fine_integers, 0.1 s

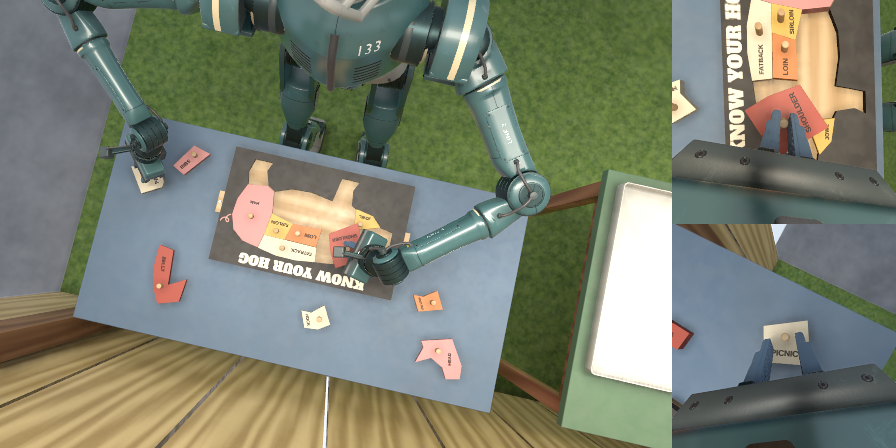R 390 -435 60, 31 -36 -88, -76 -65 0, 32. L 464 110 88, -10 -43 -90, -97 23 0, 11. Base. Camera 500 84 1245, -8 -1 -100, -23 97 1
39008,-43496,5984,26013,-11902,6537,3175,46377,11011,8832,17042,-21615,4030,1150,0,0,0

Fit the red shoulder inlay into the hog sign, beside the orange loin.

39011,-43496,5986,26016,-11903,6539,3175,46754,9717,8432,15102,-22813,3575,617,-10,13,1
